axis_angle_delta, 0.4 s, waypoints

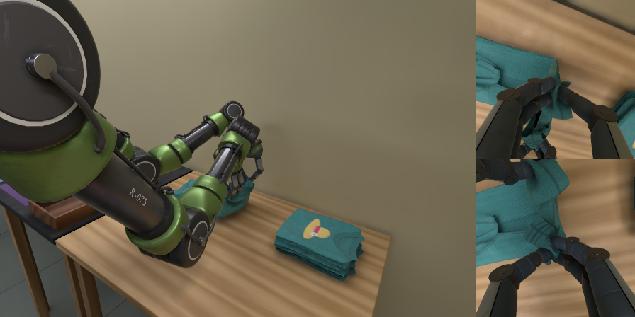R 562 165 113, 17 3 -98, 25 -97 1, 0, tips 0 -12 144, 12 3 146, -12 0 147. L 664 212 113, 0 -1 -100, 59 -81 1, 0, tips 0 9 145, 12 -8 147, -12 -8 146. Base. Camera 117 -500 557, 53 76 -38, 83 -56 3

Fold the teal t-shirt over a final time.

right position: -1.8 3.7 3.0; rotation: -0.81 -0.59 0.03 2.4; thumb: 0.0 2.2 -1.2; index: 0.0 -1.8 -1.0; middle: 0.0 -1.9 -1.1
left position: -1.6 3.7 3.0; rotation: -0.87 -0.48 -0.13 2.3; gripper: 0.0; thumb: 0.0 -2.5 -1.5; index: 0.0 2.0 -1.0; middle: 0.0 2.0 -1.0
base: 0.0 0.0 0.0
